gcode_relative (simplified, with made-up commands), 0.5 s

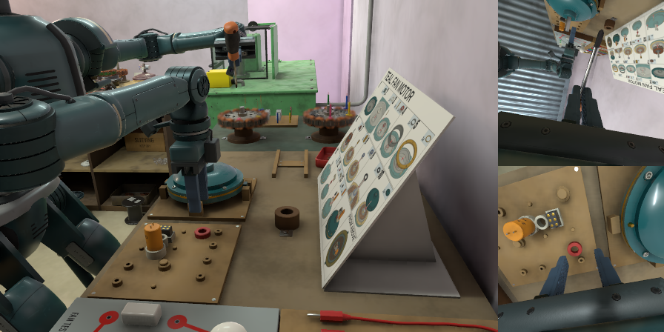R 416 -107 68, 0 0 -100, 1 100 0, 42. L 425 292 266, 13 -96 -25, 99 13 0, 5. Base. Camera 616 -747 386, -15 92 -36, 99 14 -5

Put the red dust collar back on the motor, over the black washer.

T1 G91 G1 X4.3 Y-11.3 Z-48.9
T2 G91 G1 X0.0 Y0.0 Z0.0 A0.0 B0.0 C0.0 S0.0
